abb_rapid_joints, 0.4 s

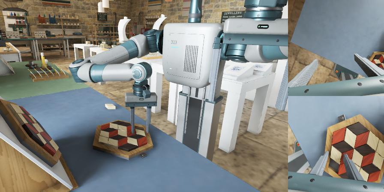R joints 71 20 -87 128 -106 98 58, 404 -24 41, 0 0 -100, 75 -66 0, 53. L joints 108 63 -83 112 -74 108 -105, 506 381 315, 0 0 -100, 40 -92 0, 128. Torso joints 729. Base. Camera 956 476 458, -71 -62 -33, -66 75 2
T_ROB_R: MoveAbsJ [71.1,19.9,-86.7,127.6,-106.4,98.3,57.6], vmax, fine, tool0;
T_ROB_R: g_MoveTo 52.6;
T_ROB_L: MoveAbsJ [107.5,63.4,-83.0,111.8,-73.8,107.7,-104.9], vmax, fine, tool0;
T_ROB_L: g_MoveTo 128.0;
Set_torso [729.4];
Set_base [0.0,0.0,0.0];

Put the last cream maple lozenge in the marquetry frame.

T_ROB_R: MoveAbsJ [72.6,19.6,-85.3,128.3,-103.9,99.3,58.4], vmax, fine, tool0;
